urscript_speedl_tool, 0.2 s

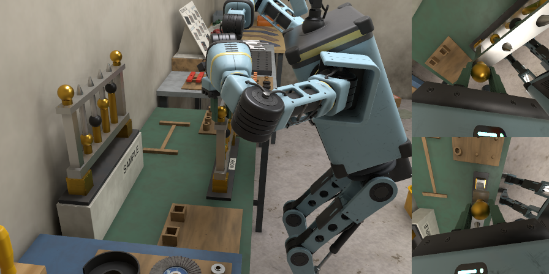R 98 451 1416, 0 100 1, 98 0 21, 36. L 49 453 1080, 1 100 0, 87 -1 49, 36. Base. Camera 718, 0 44 90, 100 0 0

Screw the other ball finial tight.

speedl(in_tool([0.002, 0.001, 0.001, 0.01, 0.00, 0.03]), a=5) # right
rq_move(138) # right
speedl(in_tool([0.000, 0.000, 0.000, -0.01, -0.01, 0.00]), a=5) # left
rq_move(138) # left
set_base([0.000, 0.000, 0.00])
